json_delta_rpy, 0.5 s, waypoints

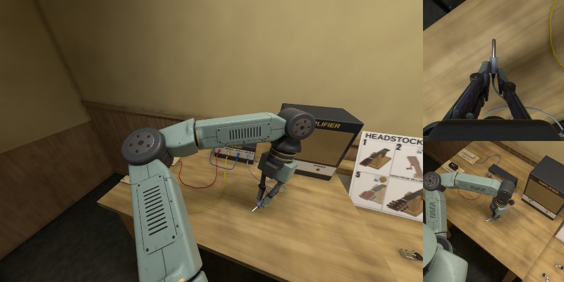R 546 -140 78, -15 14 -98, 71 70 -1, 13. Base. Camera 246 6 463, 85 6 -52, 7 -100 0

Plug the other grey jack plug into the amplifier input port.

{"arm": {"position": {"x": 28.8, "y": -36.4, "z": -0.1}, "rotation": {"roll": 0.2, "pitch": -0.3, "yaw": -38.9}, "grip": 0.00}, "base": {"forward": 0.1, "left": 0.0, "turn_left": 0.0}}
